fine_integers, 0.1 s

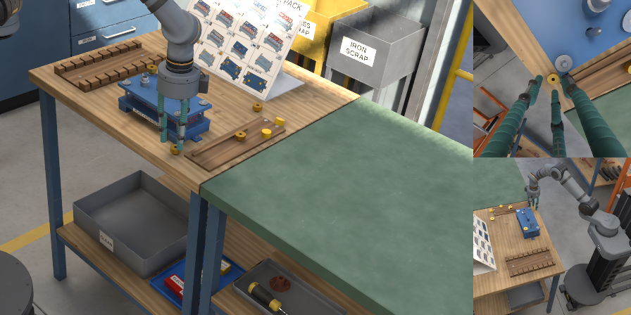R 408 -486 905, 0 0 -100, 98 18 0, 43. Base. Camera -559 -1476 1812, 64 52 -57, 68 -73 10
40763,-48630,90507,-20130,-24087,8,4253,0,0,0

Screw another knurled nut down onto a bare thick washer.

40867,-48749,89957,-20143,-24079,11,4252,2,0,0
